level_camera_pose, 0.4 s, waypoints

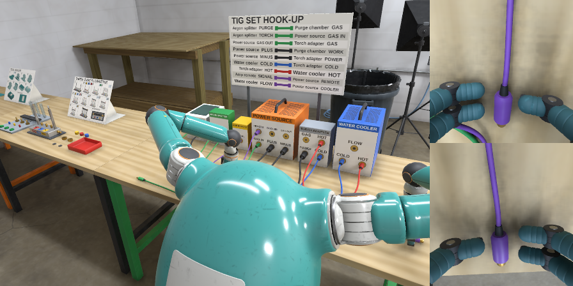R 580 754 748, 11 99 -6, 53 0 85, 32, tips 0 -25 130, 12 24 130, -12 24 130. L 6 760 1109, -11 99 7, -54 0 -84, 32, tips 0 25 129, 12 -24 130, -12 -24 130. Base. Camera 762, -3 44 90, 100 7 0
R645689437511599494553500585032t500500500i500500500m500500500 L502690527489599507446500416032t500500500i500500500m500500500 B500500500

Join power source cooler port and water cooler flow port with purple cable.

R645689437511599494553499585028t500504500i500496500m500496500 L501690527489599507446500416027t500496500i500504500m500504500 B501500500
